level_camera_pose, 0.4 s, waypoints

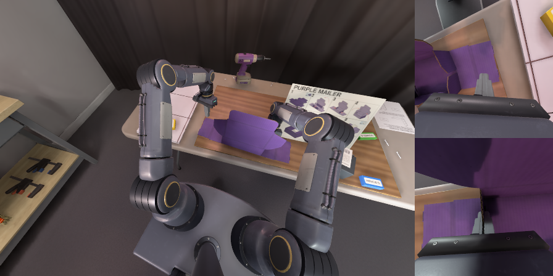R 314 725 391, -17 88 -44, -94 -1 34, 2. L 0 650 563, 4 97 -24, -76 18 63, 0. Base. Camera 761, 0 85 53, 100 0 0
R579681348483588456406499534002 L500662391504597476424518563000 B500500500

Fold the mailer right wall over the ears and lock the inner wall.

R579682348477587457406492534000 L487672391509595470407519530000
